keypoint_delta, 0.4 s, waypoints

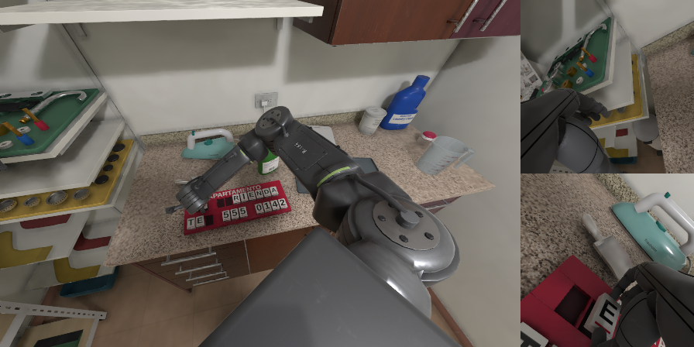R -221 580 361, 0 100 0, -24 0 97, 23, tips 13 15 91, 14 63 91, 5 38 53, -9 35 47, -18 35 43. L -448 229 182, 0 100 0, 66 0 -75, 81, tips 13 10 103, 18 -89 104, 3 -90 105, -11 -90 102, -24 -88 86. Base. Head -41 48. Camera 1524, 0 75 67, 100 0 0

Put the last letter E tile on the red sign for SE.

R500512502496500514504500486t501516495i502485495m500500500r500500500l501499501 L499500500 B500500500 E501500
